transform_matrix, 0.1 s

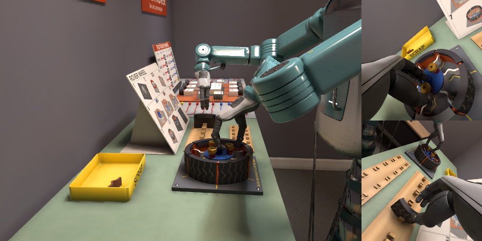R 494 -358 93, 0 0 -100, 1 100 0, 24, tips 15 27 125, 24 66 125, 7 66 125. L 402 51 80, 0 1 -100, -95 -32 0, 28, tips 15 -26 124, 24 -68 125, 6 -69 126. Base. Camera 421 888 387, 13 -95 -27, -99 -13 -2
right matrix: -1.000 0.008 -0.001 0.494 0.008 1.000 0.004 -0.358 0.001 0.004 -1.000 0.093; gripper: 0.024; thumb: 0.015 0.027 0.125; index: 0.024 0.066 0.125; middle: 0.007 0.066 0.125
left matrix: 0.322 -0.947 0.002 0.402 -0.947 -0.322 0.007 0.051 -0.006 -0.004 -1.000 0.080; gripper: 0.028; thumb: 0.015 -0.026 0.124; index: 0.024 -0.068 0.125; middle: 0.006 -0.069 0.126
base: 0.000 0.000 0.000

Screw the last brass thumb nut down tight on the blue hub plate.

right thumb: 0.015 0.028 0.125; index: 0.023 0.067 0.125
left matrix: 0.314 -0.949 0.002 0.402 -0.949 -0.314 0.007 0.051 -0.006 -0.004 -1.000 0.080; gripper: 0.018; thumb: 0.015 -0.031 0.124; index: 0.024 -0.063 0.125; middle: 0.006 -0.063 0.126
